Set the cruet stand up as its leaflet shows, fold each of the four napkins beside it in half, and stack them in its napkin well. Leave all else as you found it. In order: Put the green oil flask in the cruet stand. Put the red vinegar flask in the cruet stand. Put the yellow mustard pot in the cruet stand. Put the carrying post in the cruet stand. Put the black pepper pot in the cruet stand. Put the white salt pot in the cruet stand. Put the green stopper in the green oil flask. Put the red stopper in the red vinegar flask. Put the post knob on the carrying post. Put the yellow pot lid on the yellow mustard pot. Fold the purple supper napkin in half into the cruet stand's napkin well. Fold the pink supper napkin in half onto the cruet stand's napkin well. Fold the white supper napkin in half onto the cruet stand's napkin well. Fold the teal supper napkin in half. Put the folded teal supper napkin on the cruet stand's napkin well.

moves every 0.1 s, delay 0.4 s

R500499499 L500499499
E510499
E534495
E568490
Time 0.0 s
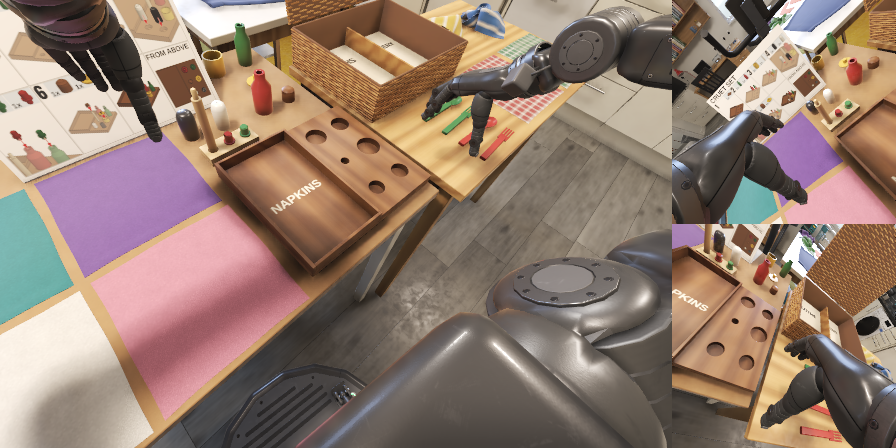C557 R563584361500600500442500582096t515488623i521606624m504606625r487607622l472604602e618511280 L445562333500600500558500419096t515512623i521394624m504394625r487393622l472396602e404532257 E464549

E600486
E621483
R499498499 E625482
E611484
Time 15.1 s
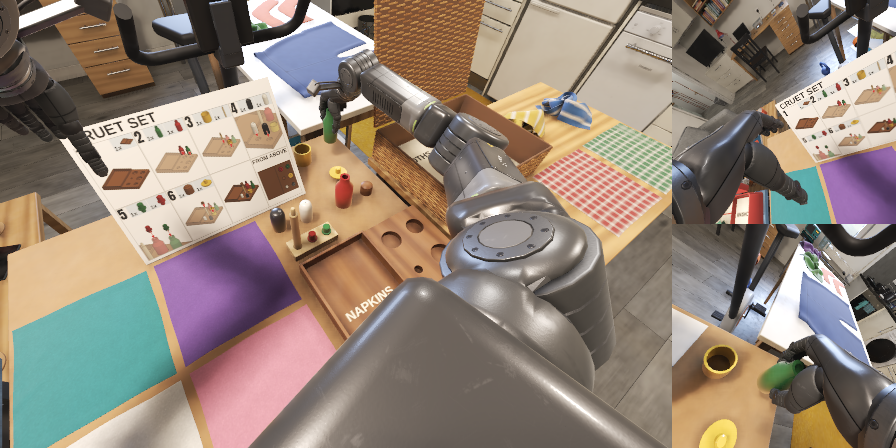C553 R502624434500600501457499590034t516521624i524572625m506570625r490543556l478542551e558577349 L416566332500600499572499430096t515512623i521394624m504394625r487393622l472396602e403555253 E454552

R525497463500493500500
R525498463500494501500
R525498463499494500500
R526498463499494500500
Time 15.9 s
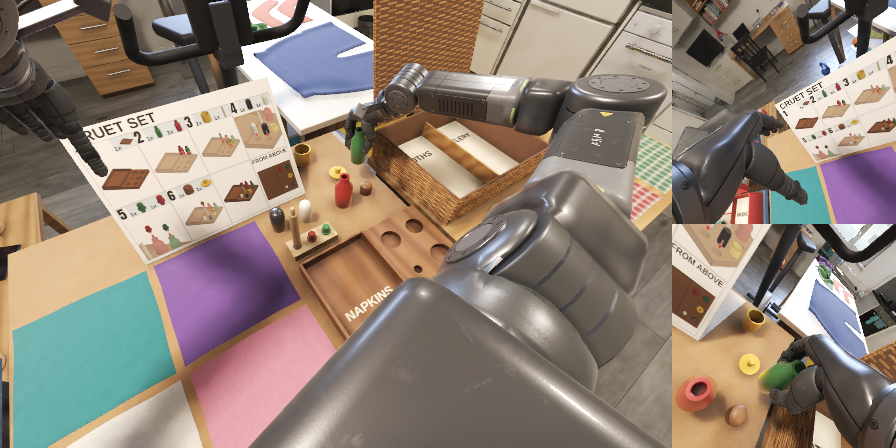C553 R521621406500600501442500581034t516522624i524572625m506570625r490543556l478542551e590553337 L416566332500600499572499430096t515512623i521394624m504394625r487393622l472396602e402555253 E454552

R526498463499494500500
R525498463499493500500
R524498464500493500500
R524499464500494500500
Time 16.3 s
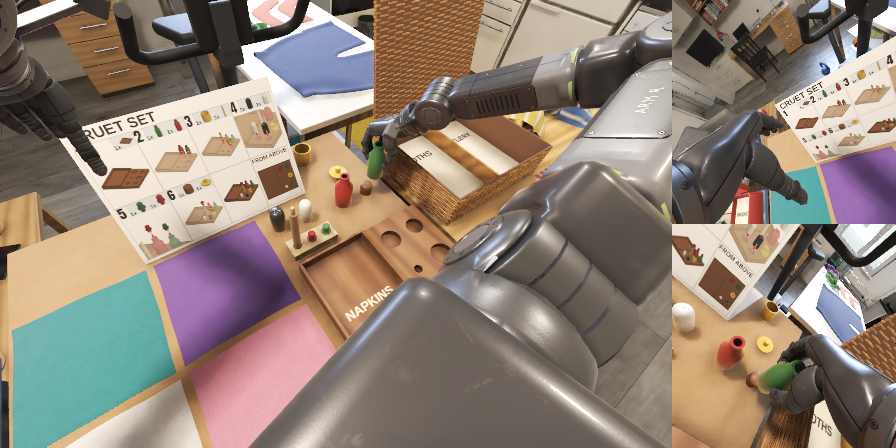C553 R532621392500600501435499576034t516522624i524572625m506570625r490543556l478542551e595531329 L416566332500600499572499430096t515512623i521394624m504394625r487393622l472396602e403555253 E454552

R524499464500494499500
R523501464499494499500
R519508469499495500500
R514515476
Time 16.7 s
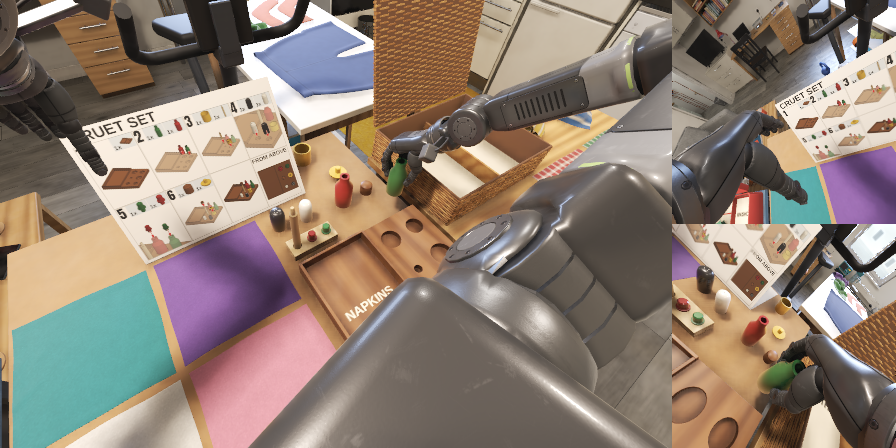C553 R543620377500600501428499570034t516522624i524572625m506570625r490543556l478542551e598519320 L416566332500600499572499430096t515512623i521394624m504394625r487393622l472396602e403555253 E454552

R509517484
R506514489500499499500t501523494
R502508494
hold
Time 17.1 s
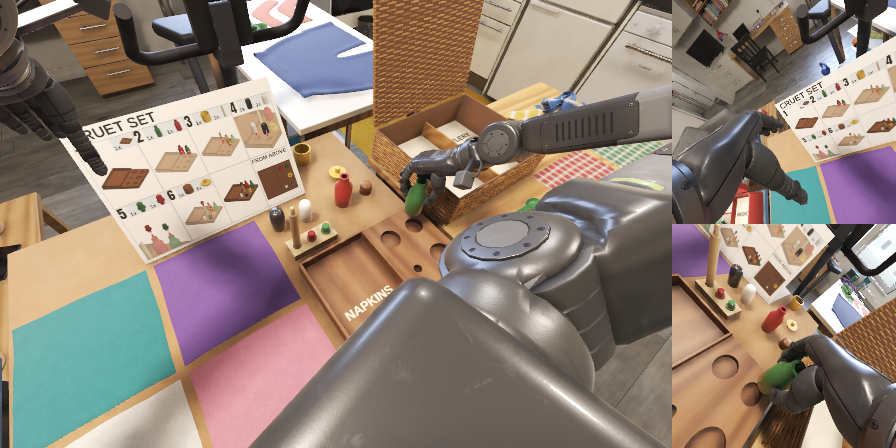C553 R552623364499600500424499565034t516522624i524572625m506570625r490543556l478542551e608523306 L416565332500600500572500430096t515512623i521394624m504394625r487393622l472396602e402555253 E454552

hold
hold
hold
R499499500
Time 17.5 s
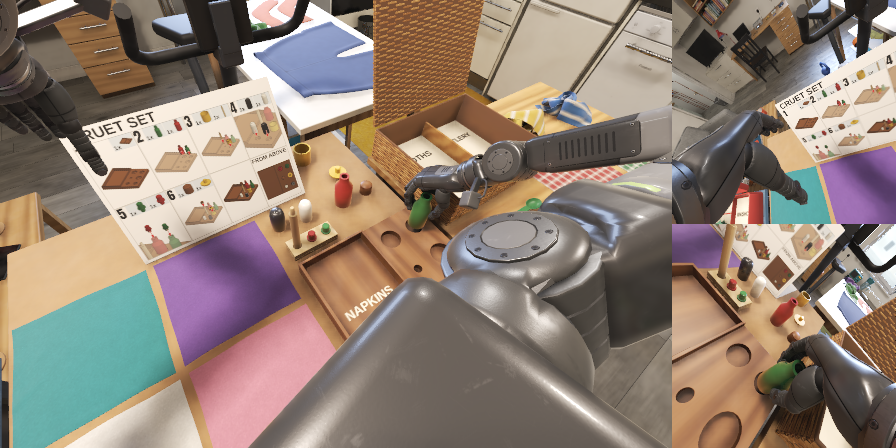C553 R555629360500600500423500564034t515522624i524572625m506570625r490543556l478542551e610526303 L416566332500600499572500430096t515512623i521394624m504394625r487393622l472396602e402555253 E454552

R498499500
R498499500
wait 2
R499499499
R498501499
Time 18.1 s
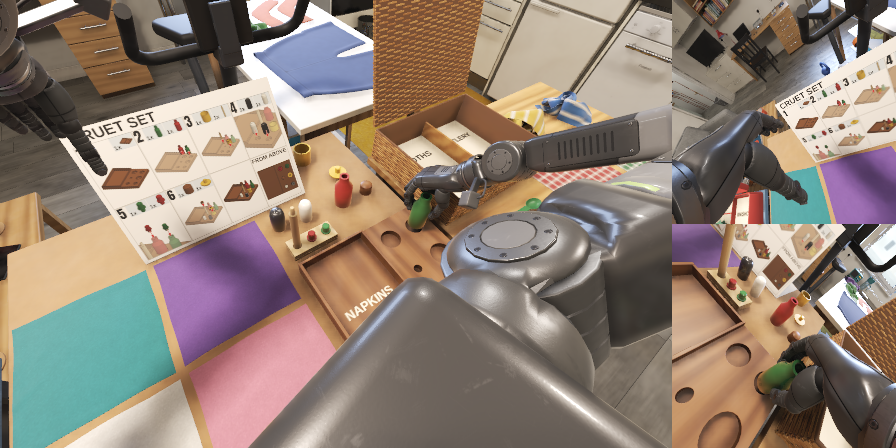C553 R555629360500600500423500564034t515522624i524572625m506570625r490543556l478542551e610526304 L416565332500600499572500430096t515512623i521394624m504394625r487393622l472396602e402555253 E454552

R498502499
R498503499
R499503499
R499503499
R499503500
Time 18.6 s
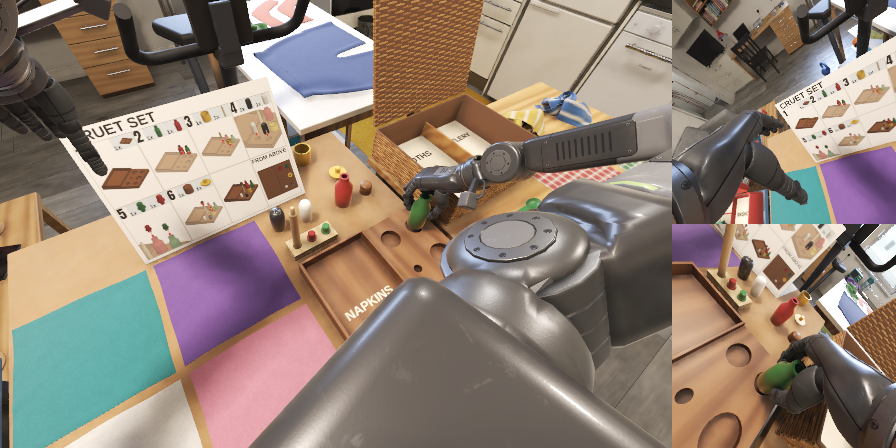C553 R554629360500600500423500564034t515522624i524572625m506570625r490543556l478542551e610526304 L416565332500600499572500430096t515512623i521394624m504394625r487393622l472396602e402555253 E454552

R499503500
R499503499
R499503499
R499503499
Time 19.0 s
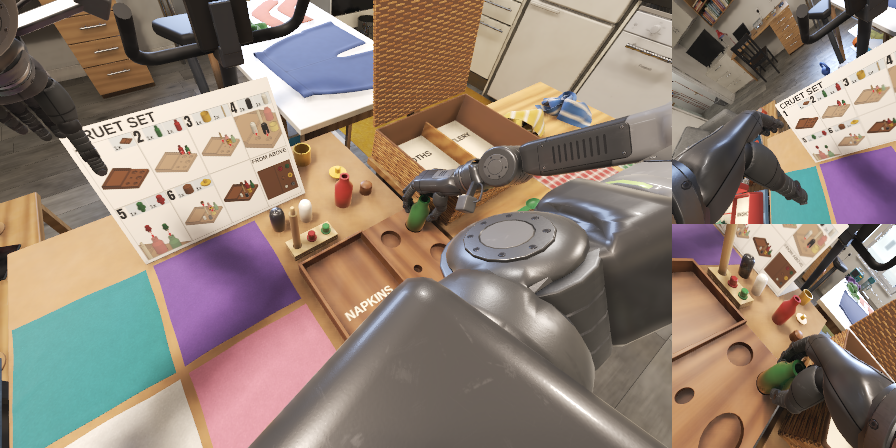C553 R554631360500600500423500564034t515522624i524572625m506570625r490543556l478542551e609527306 L416565332500600499572500430096t515512623i521394624m504394625r487393622l472396602e402555253 E454552

R498503500
R498503499
R499503499
R499503499
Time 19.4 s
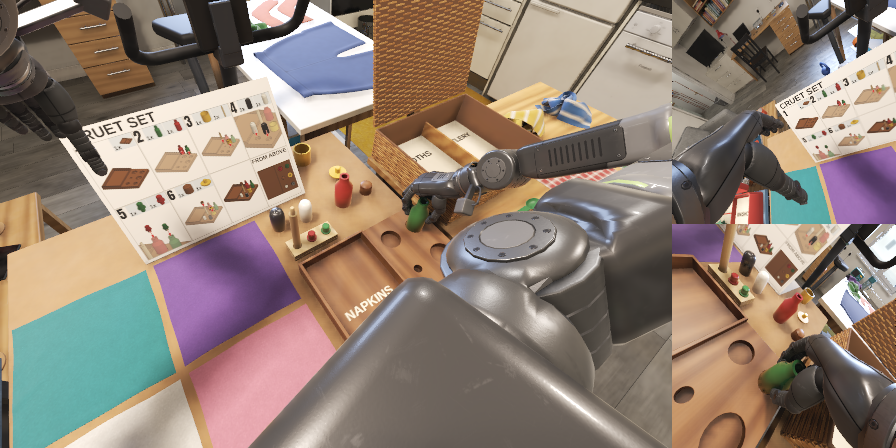C553 R554633360500600500423500564034t515522624i524572625m506570625r490543556l478542551e609528307 L416565332500600499572500430096t515512623i521394624m504394625r487393622l472396602e402555253 E454552

hold
R499498499
hold
hold
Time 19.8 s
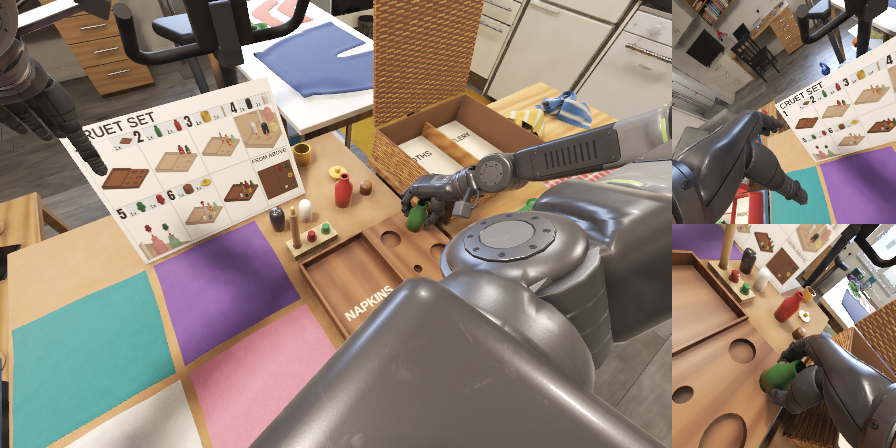C553 R554635360500600500423500564034t515522624i524571625m506570625r490543556l478542551e609529308 L416566332500600499572500430096t515512623i521394624m504394625r487393622l472396602e402555253 E454552

hold
hold
hold
R498499499t501518496i499490498m500492498
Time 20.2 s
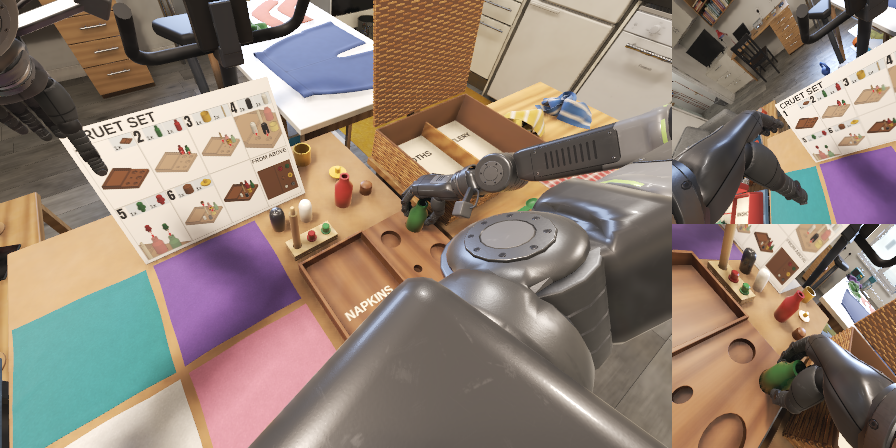C553 R554635360500600500423500564034t515522624i524571625m506570625r490543556l478542551e609529308 L416566332500600499572500430096t515512623i521394624m504394625r487393622l472396602e402555253 E454552

Rt500507499i500496499m500497499
Rt500499500i500501500m500501500
R499499499t500499500m500501500
Rt500499500i500502500m500502500
Rt500498500i500502500m500502500
Rt500495500i500505500m500505500r500499501l500500501
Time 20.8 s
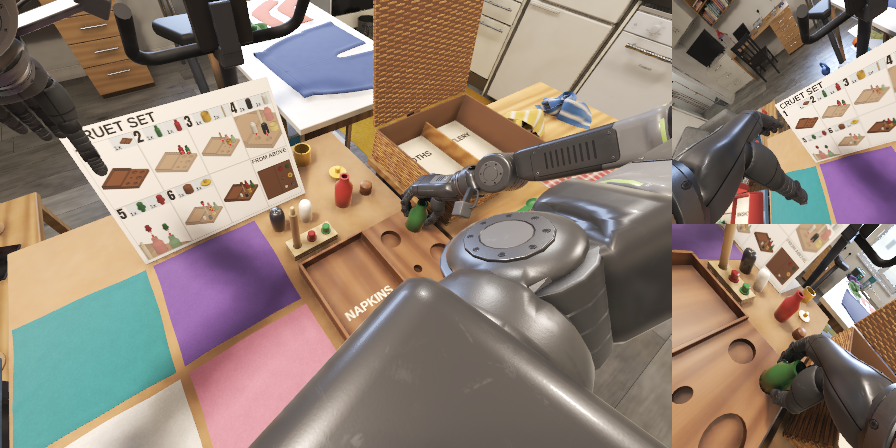C553 R554635360500600500423500564035t514521624i524572625m506571625r490543556l478542551e609529309 L416565332500600499572500430096t515512623i521394624m504394625r487393622l472396602e402555253 E454552

Rt501493500i500507500m500507500r500498504l501498503
Rt501495500i500505500l501498505
Rr500499507l500499503
Rm501501500r500499505l500499502
Rr500499504l500500502
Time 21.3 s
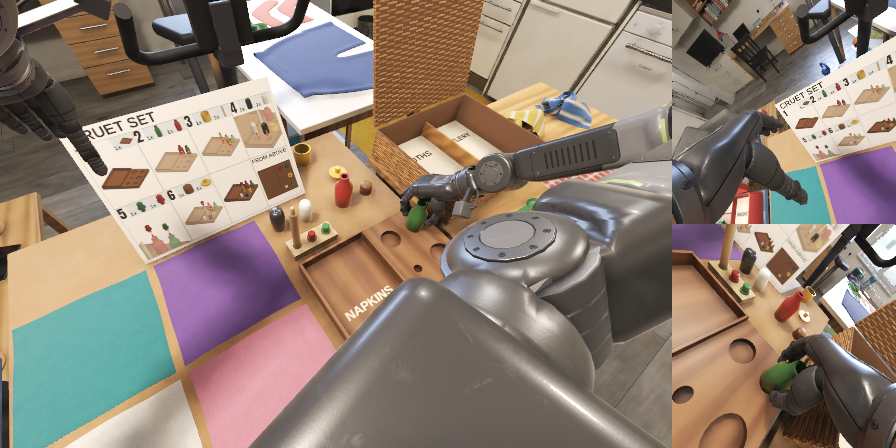C553 R554635360500600500423500564044t514517625i524576625m506575625r490542556l478542552e609529308 L416566332500600499572500430096t515512623i521394624m504394625r487393622l472396602e402555253 E454552

Rr500500502
Rr500500502
Rl500500502
hold
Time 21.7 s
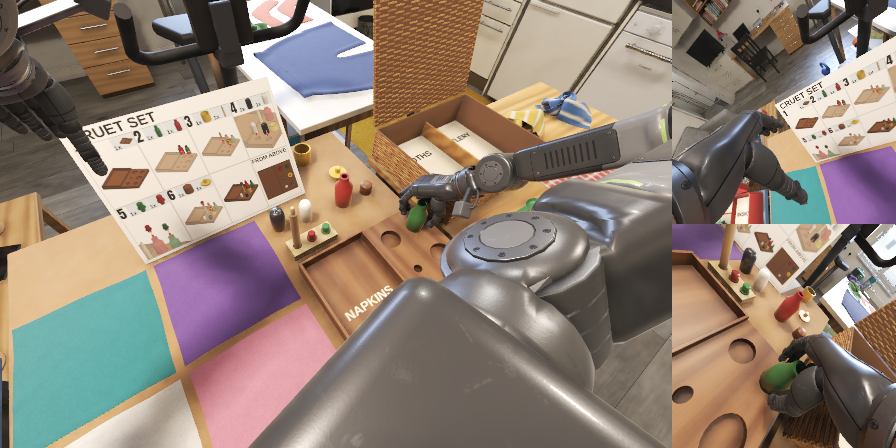C553 R554635360500600500423500564052t515513624i524580625m506580625r490540564l478539556e609529308 L416565332500600499572500430096t515512623i521394624m504394625r487393622l472396602e402555253 E454552

hold
R499492499t500496500i500505500m500505500l501500501
R499484499t500493500i500508500m500509500
R498475499t500493500m500508500
R498470499
R498466500
R496465501
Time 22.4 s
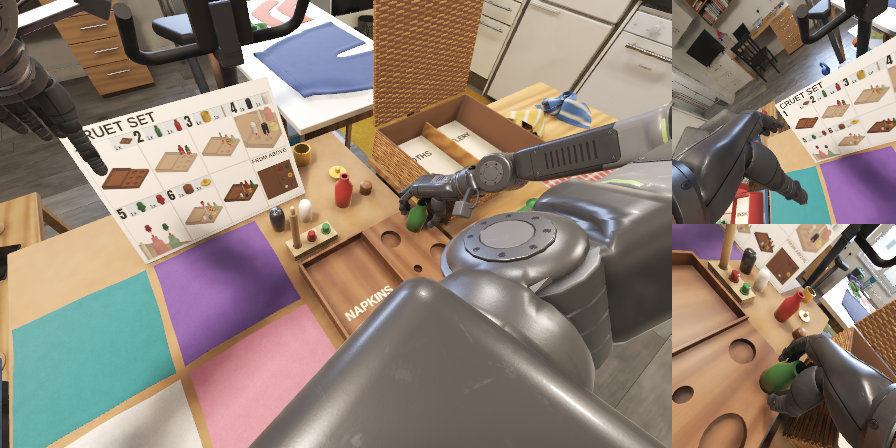C553 R554634360500600500423500564053t515512624i524581625m507581625r490540566l478540559e609528308 L416566332500600499572500430096t515512623i521394624m504394625r487393622l472396602e402555253 E454552

R488472505
R479482510
R471492515499500500500
R467497518
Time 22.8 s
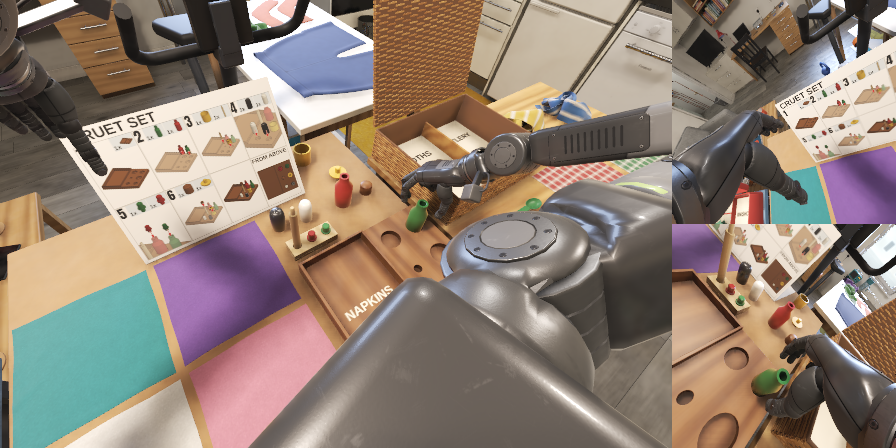C553 R554623360500600500423500564067t515506625i524588625m507588625r490540566l479540559e610523301 L416565332500600499572500430096t515512623i521394624m504394625r487393622l472396602e402555253 E454552

R465500518e474489539
R464500517e472490538
R463499516e477499533
R464498516
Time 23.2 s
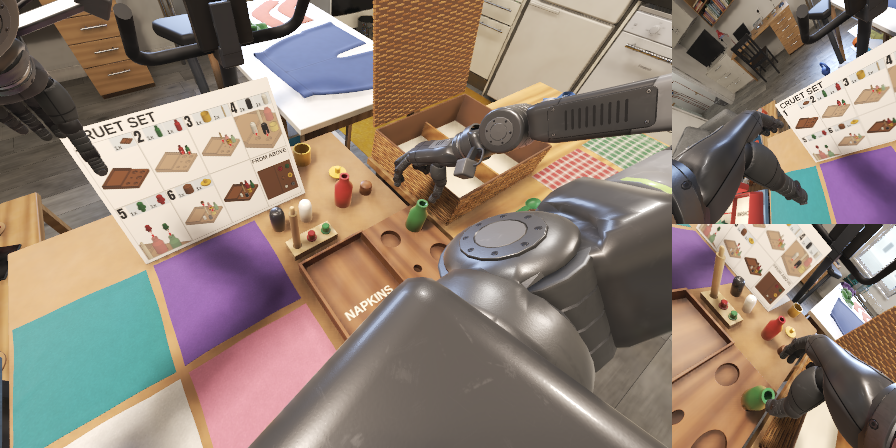C553 R547615364500600500423500564067t515505625i524588625m507588625r490540566l479540559e607519305 L416565332500600500572500430096t515512623i521394624m504394625r487393622l472396602e402555253 E454552

R465499516
R465499517
R466499517
R468501516
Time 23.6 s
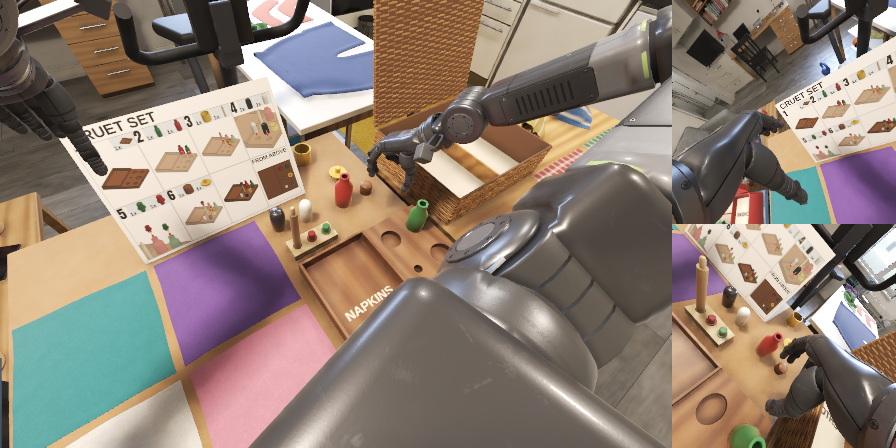C553 R533615372501600499423501564067t515505625i524588625m507588625r490540566l479540559e597515319 L416566332500600499572500430096t515512623i521394624m504394625r487393622l472396602e403555253 E454552

R474508512
R482517508
R491527503
R497534500
